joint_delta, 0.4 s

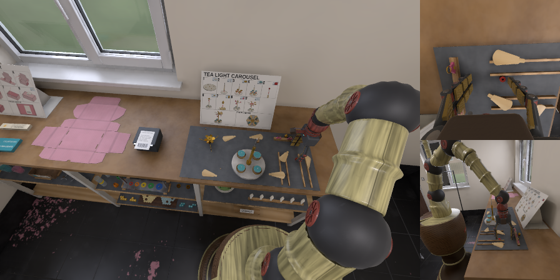R joints 26 22 35 85 0 38 68, 560 -254 34, 0 0 -100, -100 8 0, 91. Torso joints 185. Base. Camera 50 190 865, 57 1 -82, 2 -100 0

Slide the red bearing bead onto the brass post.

R500507504498500490500500 B500500500
